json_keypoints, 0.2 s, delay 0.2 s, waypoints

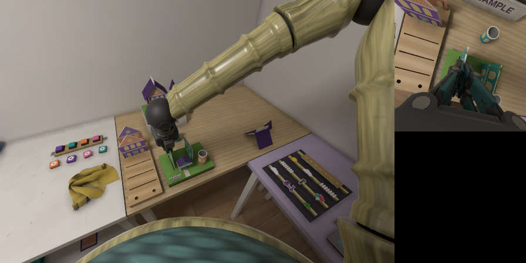R 513 160 146, 28 13 -95, 50 -86 3, 2. Base. Head 5 45. Camera 131 7 620, 71 6 -70, 8 -100 0
{"arm": {"points": [478.7, 144.2, 260.5, 507.1, 169.2, 146.0, 518.3, 150.0, 146.8]}, "base": [0.0, 0.0, 0.000], "head": [0.081, 0.781]}

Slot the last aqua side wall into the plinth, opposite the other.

{"arm": {"points": [478.4, 143.1, 253.5, 507.3, 167.1, 139.1, 517.4, 149.8, 139.8]}, "base": [0.3, 0.0, -0.001], "head": [0.077, 0.781]}
